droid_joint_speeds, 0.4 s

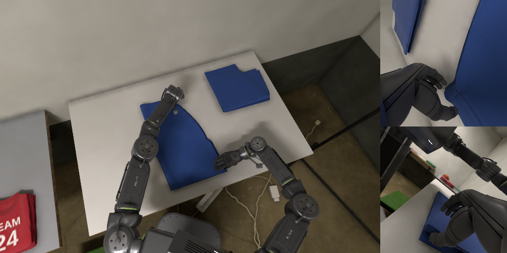R joints 75 35 -90 77 146 -80 -94, 450 -68 37, -31 34 -89, -49 74 46, 45, tips 13 10 104, 17 68 105, 3 68 105, -11 68 102, -23 70 91. L joints 89 13 -109 24 93 -53 -38, 743 266 37, 8 59 -81, -72 59 36, 45, tips 13 -10 104, 17 -68 105, 3 -68 105, -10 -68 102, -23 -70 92. Torso joints 619. Base. Camera 176 22 1080, 39 10 -92, 27 -96 1

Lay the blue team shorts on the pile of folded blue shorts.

[0.21, 0.10, -0.16, 0.08, 0.01, 0.09, 0.08, 0.45, 0.000, 0.000, 0.000, 0.000, 0.000, 0.000, 0.000, 0.000, 0.000, 0.000, 0.000, 0.000, 0.000, 0.000, 0.000, 0.03, 0.00, 0.11, 0.01, 0.06, 0.09, -0.10, 0.45, 0.000, 0.000, 0.000, 0.000, 0.000, 0.000, 0.000, 0.000, 0.000, 0.000, 0.000, 0.000, 0.000, 0.000, 0.000, -0.001, 0.000, 0.000, 0.000]
